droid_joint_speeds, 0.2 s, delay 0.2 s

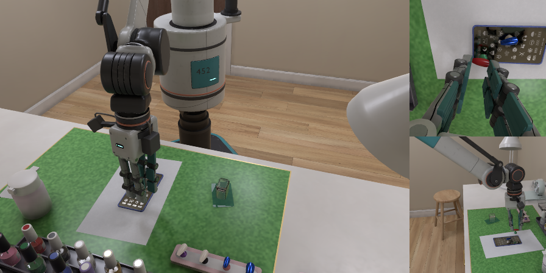R joints 33 60 129 -1 85 -67, 685 -427 68, 5 -6 -100, -57 82 -8, 24. Torso joints 104. Camera 1172 -508 545, -73 35 -59, 44 90 -2

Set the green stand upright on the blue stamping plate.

[0.01, 0.05, 0.04, 0.00, 0.00, -0.01, 0.83, 0.000]
